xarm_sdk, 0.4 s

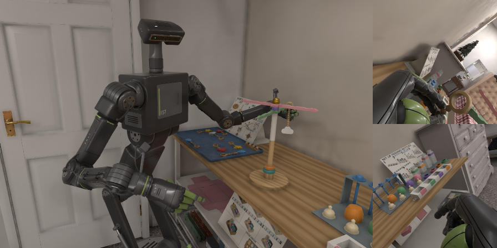R 398 -253 971, 19 85 -49, 98 -19 4, 47, tips 15 4 125, 16 89 126, 6 43 74, -10 40 66, -21 39 60. L 474 494 1103, 24 -97 0, -97 -24 2, 5, tips 15 -35 125, 24 -54 126, 7 -55 125, -10 -42 56, -22 -41 51. Base. Camera 786 -805 1383, -57 77 -27, 80 60 0
right.set_servo_cartesian([397.6, -253.3, 971.4, 175.5, -60.3, 82.7])
right.set_gripper_position(418)
right.move_thumb(15.3, 3.9, 124.8)
right.move_index(15.5, 89.0, 125.6)
right.move_middle(6.3, 43.3, 74.2)
right.move_ring(-9.8, 39.9, 66.4)
right.move_little(-21.3, 39.3, 60.1)
left.set_servo_cartesian([473.9, 494.3, 1103.1, 82.2, -88.6, 21.7])
left.set_gripper_position(44)
left.move_thumb(14.5, -34.8, 124.7)
left.move_index(24.0, -54.3, 125.7)
left.move_middle(6.7, -55.3, 125.3)
left.move_ring(-10.0, -42.3, 56.1)
left.move_little(-21.6, -41.5, 51.1)
base.move(0.0, 0.0, 0.0)

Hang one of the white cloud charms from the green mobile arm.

right.set_servo_cartesian([397.5, -253.6, 971.2, 175.4, -60.4, 82.9])
right.set_gripper_position(415)
right.move_thumb(15.5, 4.4, 124.8)
right.move_index(15.5, 88.9, 125.6)
right.move_middle(6.3, 43.2, 74.2)
right.move_ring(-9.8, 39.9, 65.5)
right.move_little(-21.0, 39.3, 60.2)
left.set_servo_cartesian([472.7, 454.6, 1105.3, 85.6, -86.5, 18.8])
left.set_gripper_position(0)
left.move_thumb(16.5, -48.1, 120.4)
left.move_index(22.7, -47.5, 123.6)
left.move_middle(6.3, -49.5, 122.5)
left.move_ring(-10.5, -41.8, 56.6)
left.move_little(-21.2, -41.5, 51.0)
base.move(0.0, 0.1, 0.0)
